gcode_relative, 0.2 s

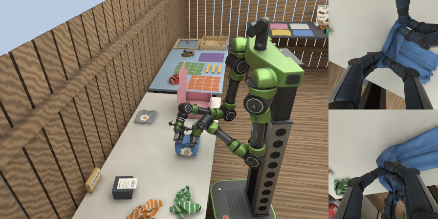R 486 -12 134, 8 17 -98, -55 -81 -18, 0, tips 0 -5 142, 12 9 145, -12 7 144. L 400 12 133, 33 10 -94, 15 -99 -5, 0, tips 0 7 143, 12 -7 145, -12 -9 145. Base. Camera 502 1297 1299, 4 -82 -56, -100 0 -7

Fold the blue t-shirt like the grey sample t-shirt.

T1 G91 G1 X-6.0 Y-22.8 Z3.2 A1.9 B-1.2 C0.0 S0.0
T2 G91 G1 X-5.9 Y-24.0 Z2.9 A1.9 B-1.1 C-0.1 S0.0
